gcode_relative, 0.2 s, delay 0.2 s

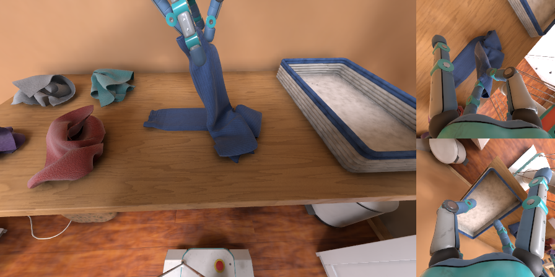R 355 -411 232, 1 0 -100, -1 100 0, 47, tips 0 -30 123, 92 0 112, 0 30 123, -96 0 109. L 409 12 170, 0 -37 -93, 2 -93 37, 0, tips 0 11 121, 83 0 119, 0 -1 124, -75 0 122. Base. Head 0 48. Camera 155 0 233, 67 0 -74, 0 -100 0

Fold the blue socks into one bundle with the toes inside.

T1 G91 G1 X0.0 Y0.0 Z0.0 A0.0 B0.0 C0.0 S46.7
T2 G91 G1 X3.8 Y15.9 Z-19.7 A3.0 B0.1 C-0.1 S0.0
